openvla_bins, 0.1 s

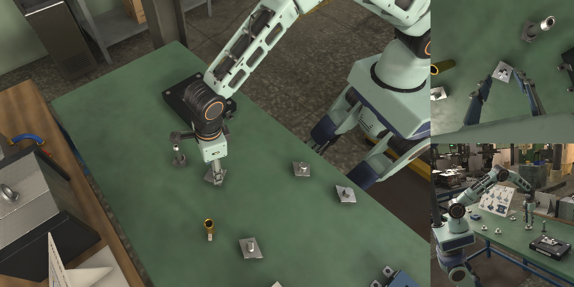R -6 73 765, 5 57 82, -33 -77 55, 60. Base. Camera 736, -6 -57 -82

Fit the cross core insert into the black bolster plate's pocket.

128 131 132 128 128 128 68 128 128 128
